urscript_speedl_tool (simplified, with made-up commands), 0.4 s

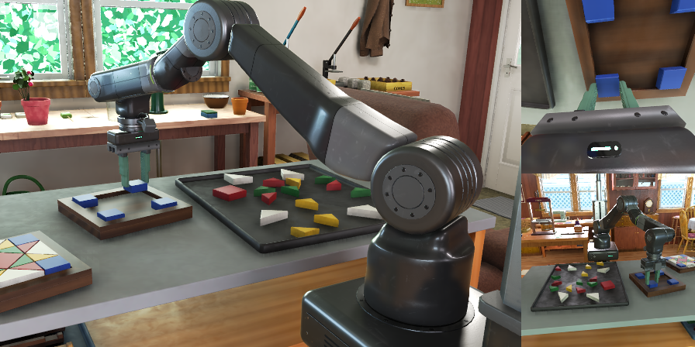R -287 358 1225, 0 100 0, -75 0 -66, 40. Base. Camera 1278, 1 26 96, 100 -2 0

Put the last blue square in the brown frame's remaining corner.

speedl(in_tool([-0.007, -0.005, 0.030, 0.00, 0.00, 0.00]), a=5)
rq_move(173)
set_base([0.000, 0.000, 0.000])
